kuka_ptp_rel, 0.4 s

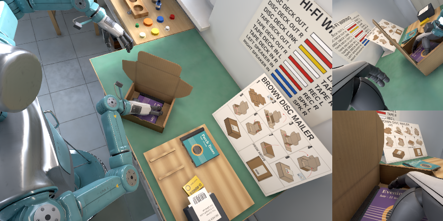R joints 53 -2 -76 92 -17 -100 133, 532 65 802, 54 36 -76, 63 -77 8, 96, tips 15 -18 120, 21 106 123, 3 117 121. L joints 45 77 -28 112 97 -55 -20, 501 318 934, 12 -12 -98, -70 69 -18, 80, tips 15 1 125, 21 -94 126, 4 -94 126. Torso joints 221. Base. Camera 287 -311 1660, 32 33 -89, 87 -46 14

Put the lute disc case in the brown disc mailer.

R: PTP_REL {A1 0.12, A2 -0.04, A3 0.61, A4 0.46, A5 0.86, A6 -0.48, A7 -0.81}
L: PTP_REL {A1 -0.02, A2 0.09, A3 0.03, A4 0.12, A5 0.01, A6 0.04, A7 0.08}
